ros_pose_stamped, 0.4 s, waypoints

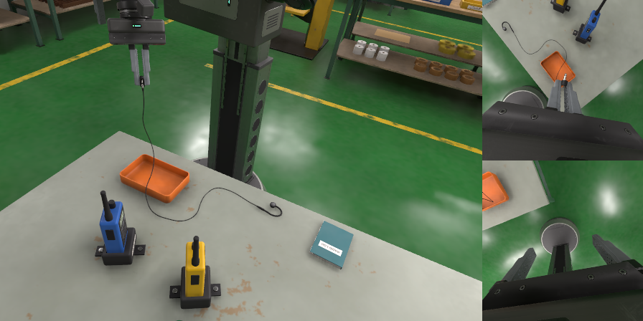R 365 -126 282, 0 0 -100, 0 -100 0, 110. L 511 110 258, 28 31 -91, 74 -68 0, 8. Camera 965 610 599, -68 -35 -64, -53 84 11
right_pose: {position: {x: 0.3651, y: -0.1264, z: 0.2819}, orientation: {x: -1.000, y: 0.000, z: 0.000, w: 0.000}}
right_gripper: {position: 0.1100}
left_pose: {position: {x: 0.5105, y: 0.1096, z: 0.2578}, orientation: {x: -0.894, y: -0.393, z: -0.197, w: 0.088}}
left_gripper: {position: 0.0084}

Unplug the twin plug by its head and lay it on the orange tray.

right_pose: {position: {x: 0.3654, y: -0.1256, z: 0.2822}, orientation: {x: -1.000, y: 0.000, z: 0.000, w: 0.000}}
left_pose: {position: {x: 0.5432, y: 0.2021, z: 0.1174}, orientation: {x: -0.889, y: -0.407, z: -0.190, w: 0.088}}
left_gripper: {position: 0.0000}
